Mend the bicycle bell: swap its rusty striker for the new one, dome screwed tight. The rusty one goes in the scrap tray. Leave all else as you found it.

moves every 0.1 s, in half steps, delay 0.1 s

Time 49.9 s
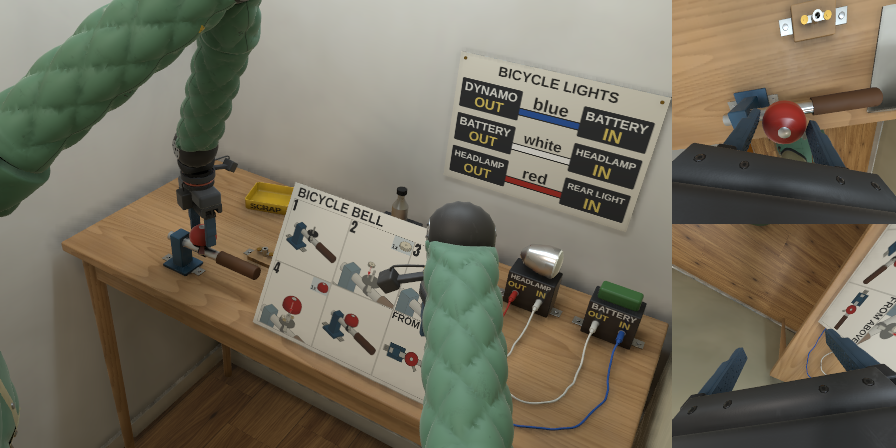C533 R540670420500600500481500598110e507629296 L433704543500600500548500412065e450542476

L496498502501606498460
L494498501500552500460
L496498502500492500460
L499498502503434499460
L499496502503398499490
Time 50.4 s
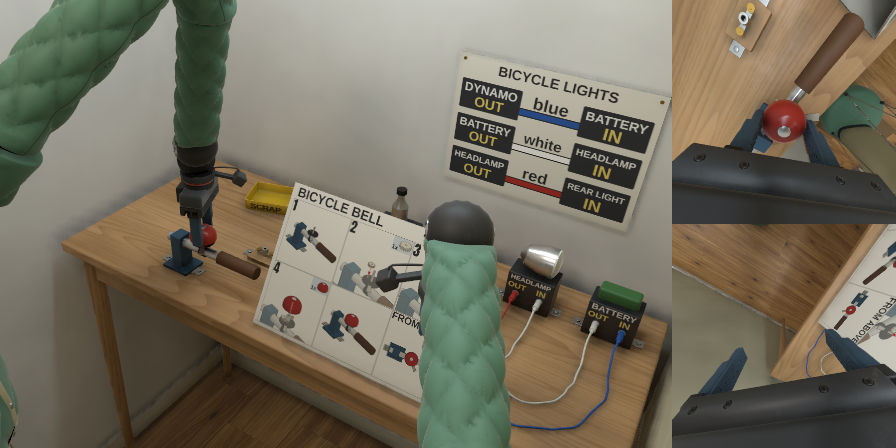C533 R540670420501600500481500598110e507629296 L433704543500600500488500401056e439535485

L498496503501382498490
L496494502501378498490
L495494504502378501500
L496494502502378501500
L496496502502382501500e579588433
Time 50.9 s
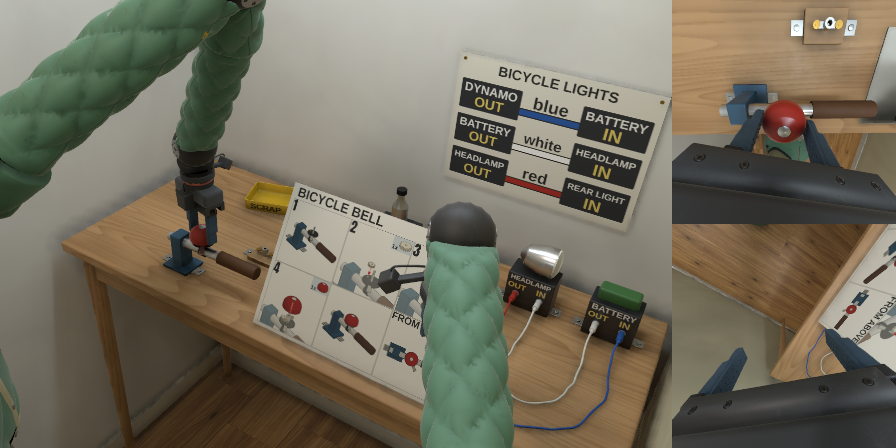C533 R540670420500600500481500598110e507629296 L433704543500600499577499436056e455546472

L496496502502386501500
L495496504502384501500e565580443
L496496502502384501500
L496496502502386501500e555576448
L496496502502388501500
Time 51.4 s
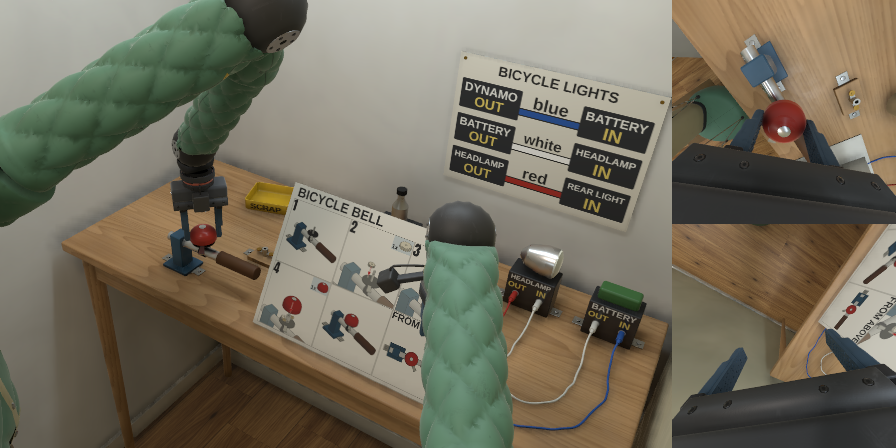C533 R540670420500600500481500598110e507629296 L433703543501600500593500536056e464557463

L496496502502384501500e547570452
L496496502500386500500
L496496502500386500500
L496496502500386500500e537564463
L496496502500388500500
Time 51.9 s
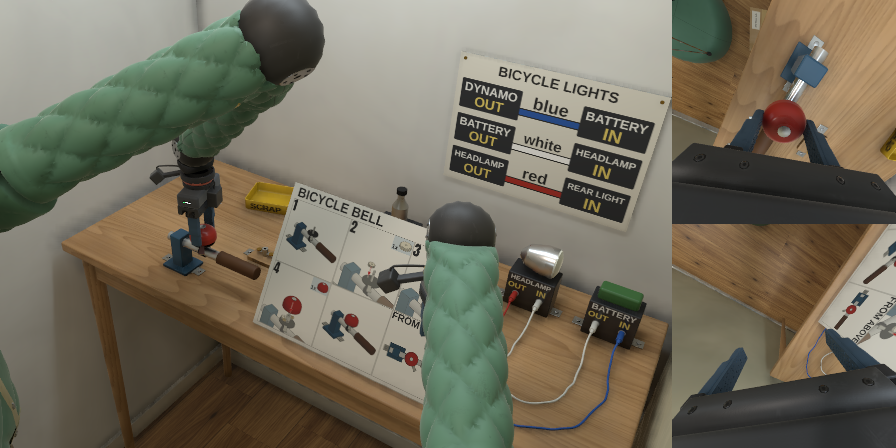C533 R540670420500600500481500598110e507629296 L433703543500600500516500599056e470565457

L496496502500386500500e531556465
L496496502500386500500
L496496502500386500500e528554469
L496496502500388500500
L496496502500388500500e525550471
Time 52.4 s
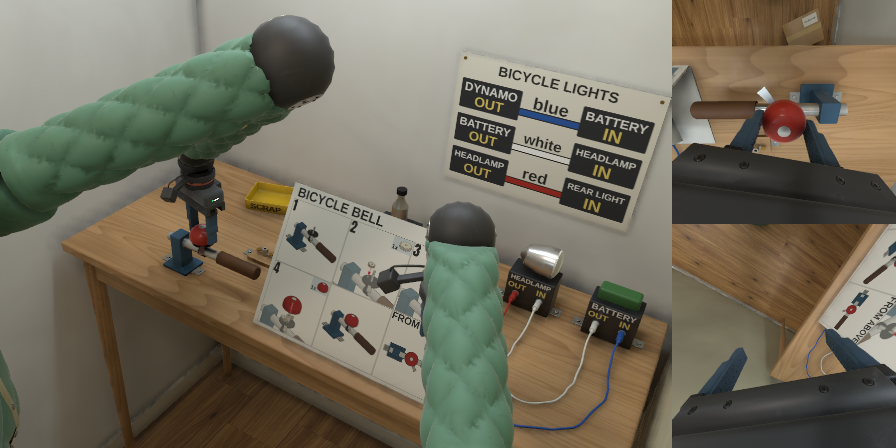C533 R540670420500600500481500598110e507629296 L433703543500600500423500564056e473571454

L496496502501388498500
L496496502501386498500e523548470
L496500502500402500500
L496502499500442500500
hold
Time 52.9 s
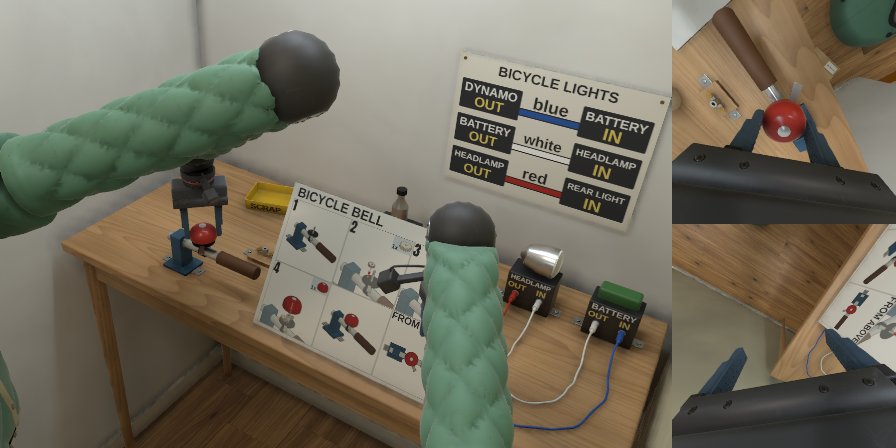C533 R540670419500600500481500598110e507629296 L433703543500600500404500470056e476575451

hold
L496500502
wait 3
L496502502
hold
hold
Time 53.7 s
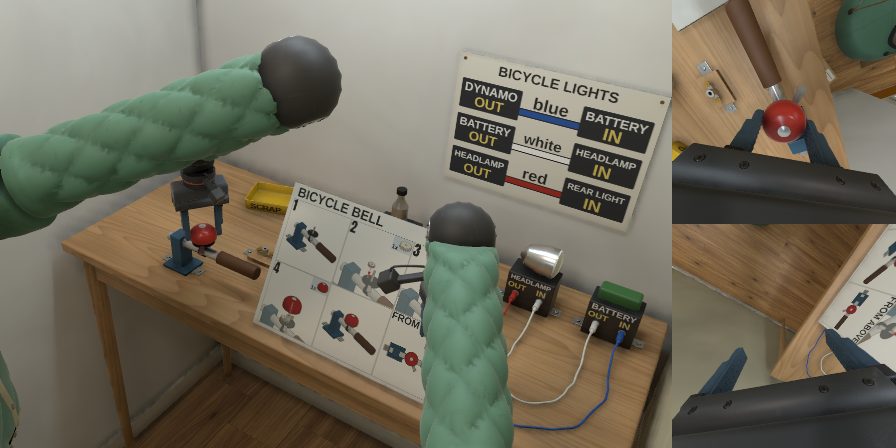C533 R540670419500600500481500598110e507629296 L433703543500600501407500463056e476576451

hold
L496502502500510500510
L496504502500528500500
L496502502500560500500e509522490
L496502499500588500500
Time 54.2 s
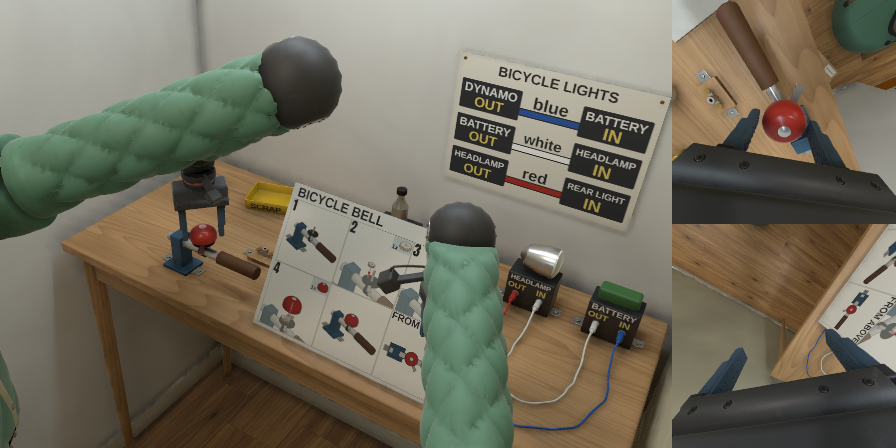C533 R540670419500600500481500598110e507629296 L433704543499600500403500476066e476576451

L496500499498604499500
L494500501500606500500e508518491
L496500502500606500500
L496500502500606500500e508516491
L497500501500606500500
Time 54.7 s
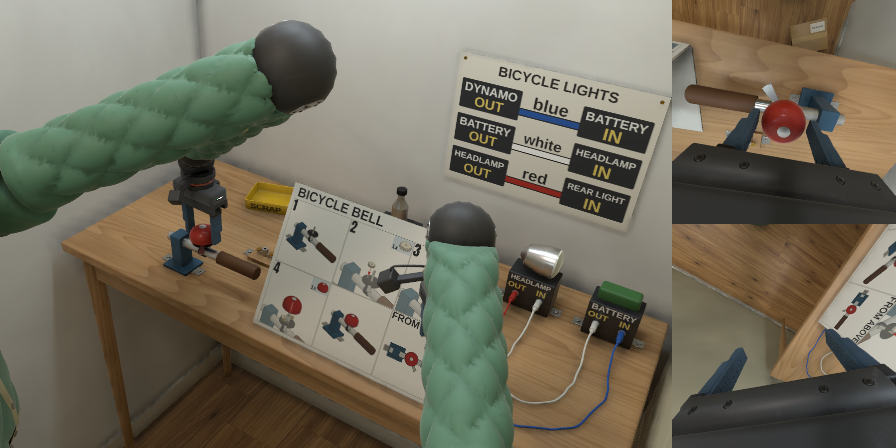C533 R540670420500600500481500598110e507629296 L433704543500600500424500564066e474572453

L497500501500608500500
L496500499500606500500e507516493
L494500501500608500500
L494500501500608500500e506514499
L496500502500596500460
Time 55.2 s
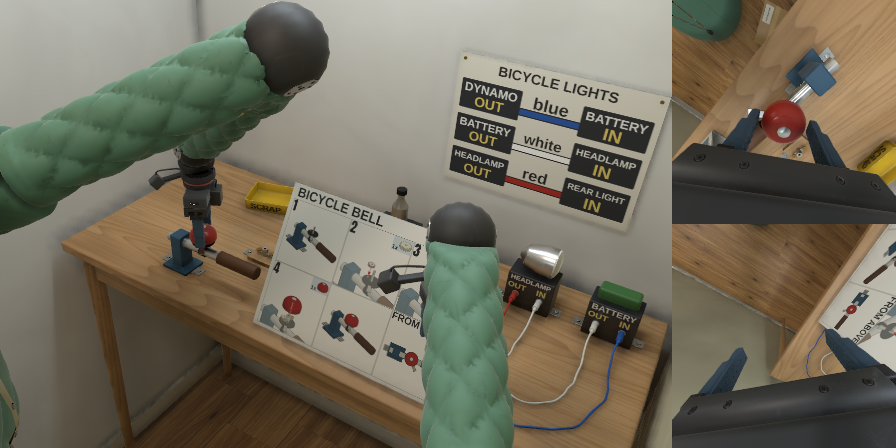C533 R540670420500600500481500598110e507629296 L433704543500600500511500599066e471567456

L497498501500552500460
L496500502500496500460
L496500499500444500460
L496498502501410498490e530552470
L496498502501398498490
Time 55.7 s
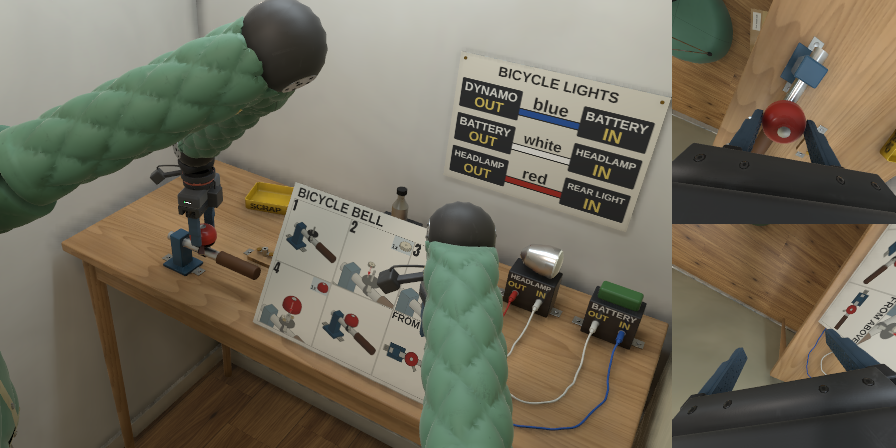C533 R540670419500600500481500598110e507629296 L433704543500600500517500599058e471566457

L496496502500396500490e528552469
L496498502500394500500
L496498502501392498500e525554474
L496500502501394498500
L496500502500394500500e523550472
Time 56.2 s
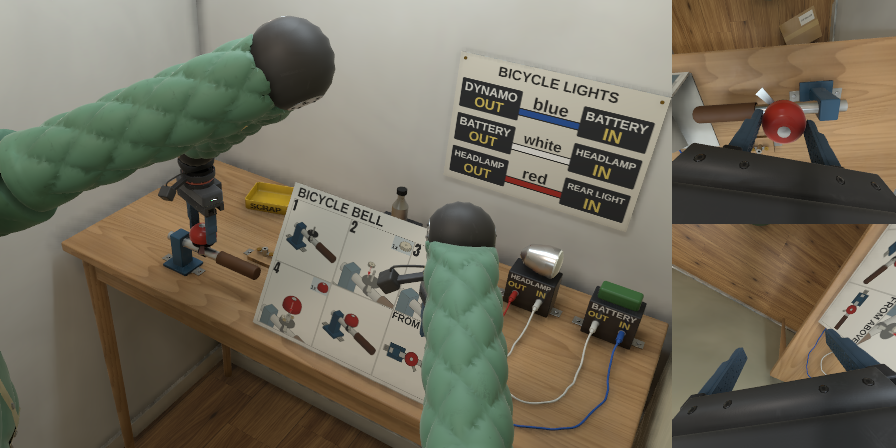C533 R540670420500600500481500598110e507629296 L433703543500600501429500570058e474571453

L497500501500392500500
L496500502501396498500e522548474
L496500502501394498500
L496500502499400497500e521542476
L497500501498436499500
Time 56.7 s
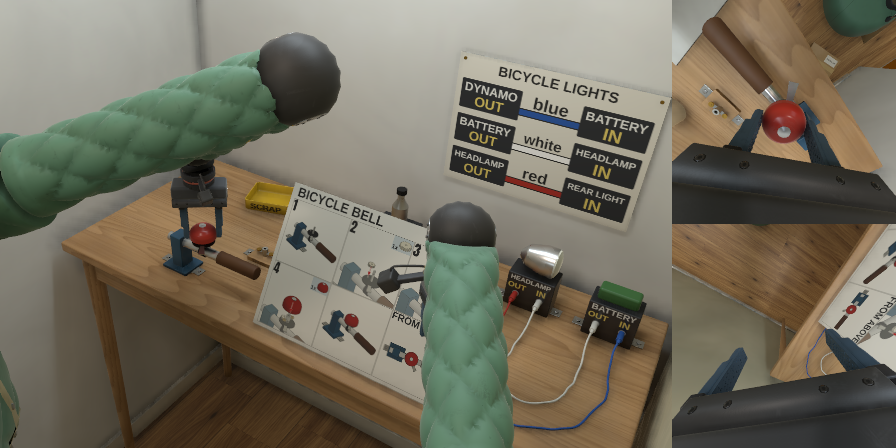C533 R540670419500600500481500598110e507629296 L433703543500600501402500480058e476575451

L496500502500478500500
hold
hold
L496474502
L496450507e520546449
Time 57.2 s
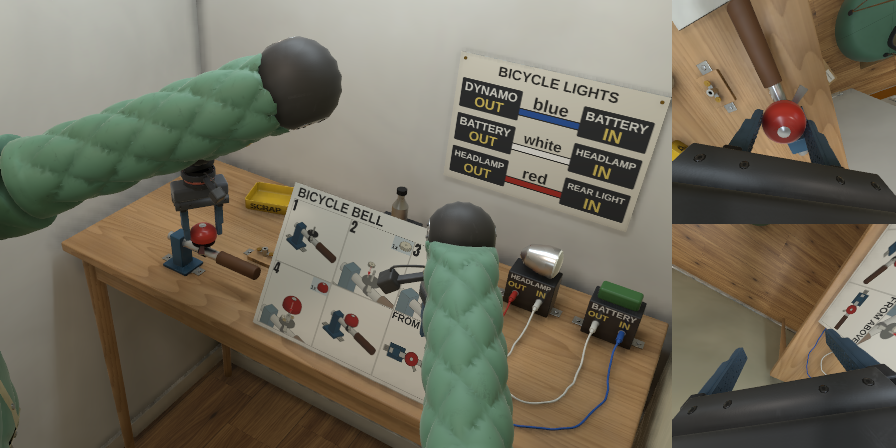C533 R540670419500600500481500598110e507629296 L433703543500600500407500462058e476576450

L499444533500504500500e526560469
L505460561500510500500
L506484574498514499500
L502506572500516500500
L502516564500518500500
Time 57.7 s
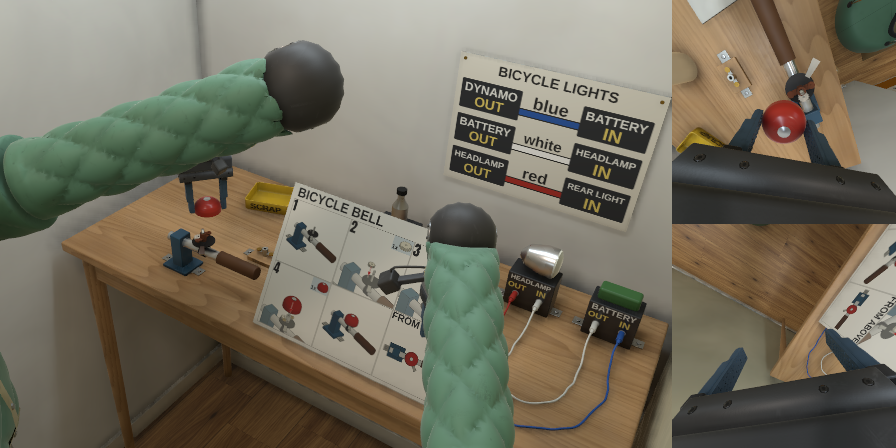C533 R540670419500600500481500598110e507629296 L435693555500600500405500469058e477578453

L503518563501520498500
L505528571501522498500e512554554
L506544577503524499500e512566561
L504572565502520501500e516584559
L503592546500514500500
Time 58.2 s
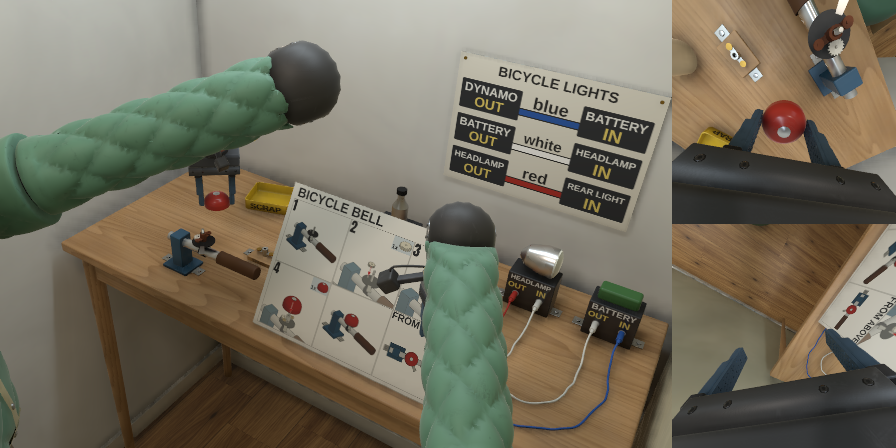C533 R540670419500600500481500598110e507629296 L437701574500600500401500488058e476583470

L500594524
L498586506
L497566498
L495554497
L496540499
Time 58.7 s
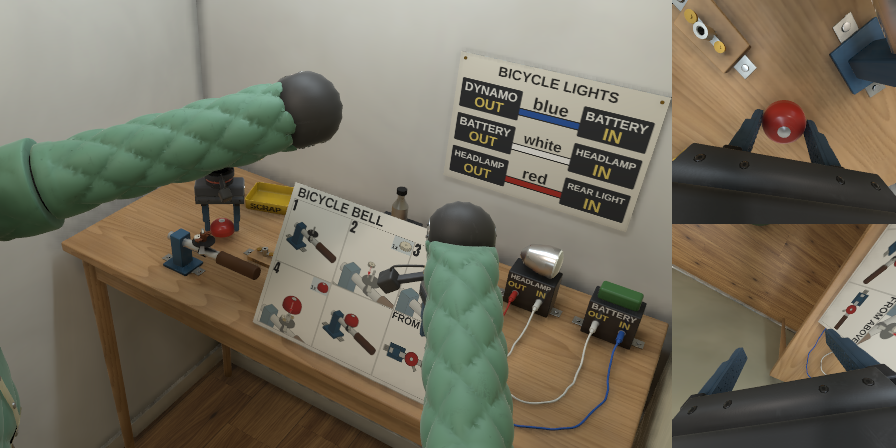C533 R540670420500600500481500598110e507629295 L437723578500600500400500492058e478598481

L496532499
L497518501
L497508501501502498511e511532488
Le508530491
L497498498500500500500
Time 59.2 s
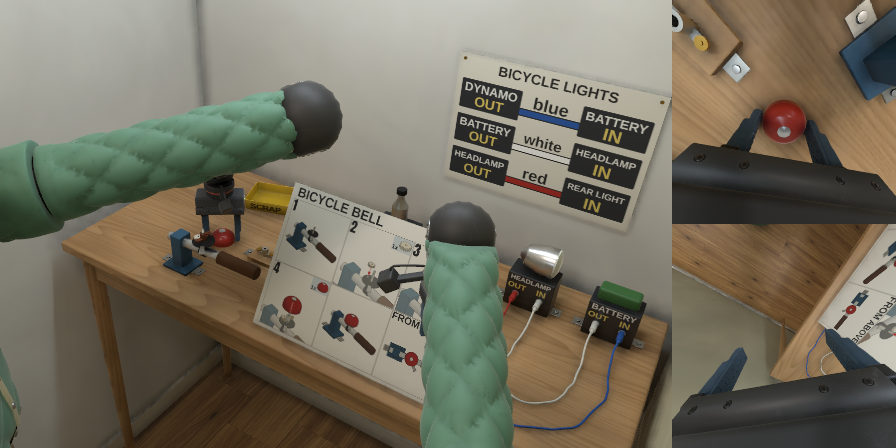C533 R540670420500600500481500598110e507629296 L437729578500600500400500493069e478602484

hold
hold
L497500501
hold
hold
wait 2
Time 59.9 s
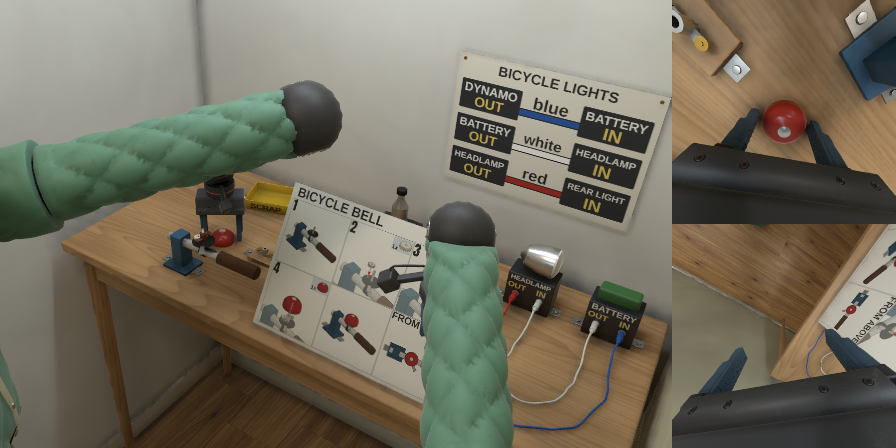C533 R540670420500600500481500598110e507629296 L437729578500600500400500493069e479603483

hold
L498498496
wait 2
L496500499
hold
L496494499
L496468499
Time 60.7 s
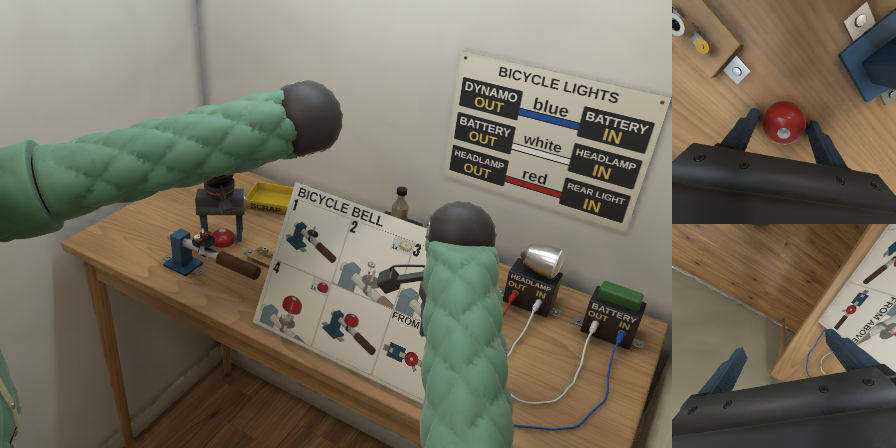C533 R540670420500600500481500598110e507629296 L437729578500600500400500493069e479602483

L496438499
L497418498500506500500
L497412498500512500500e504478466
L497414498500516500500
L494418494500518500500
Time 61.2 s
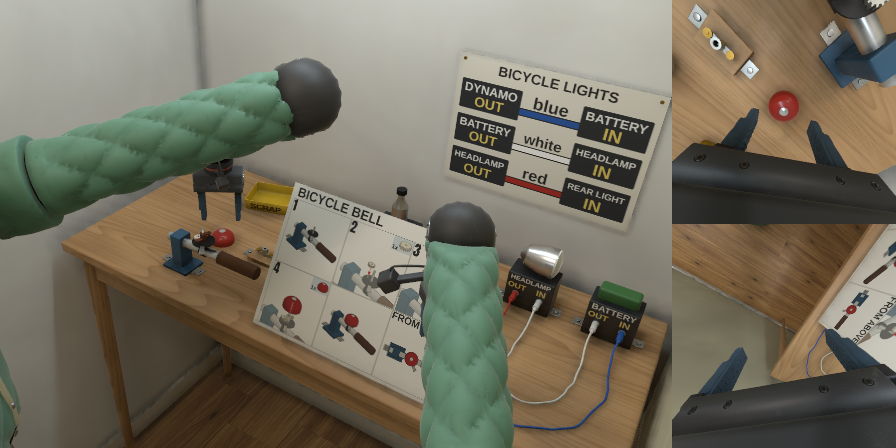C533 R540670419500600500481500598110e507629296 L438711577500600500400500498069e477592478

L493420478500524500500
L493422457500530500464
L488438432500536500500e507478418
L485462415500540500500e509488415
L486484418500536500500e513504420
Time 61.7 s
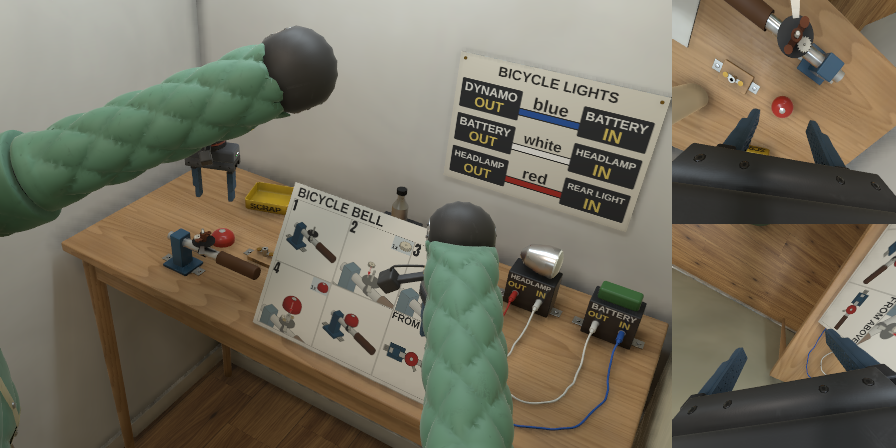C533 R540670420500600500481500598110e507629296 L436693566500600501403500524054e475577466

L489500427499530502500e517518429
L488510439499524502500
L489508444500520500500
L490508447498520499500
L489506452498520499500
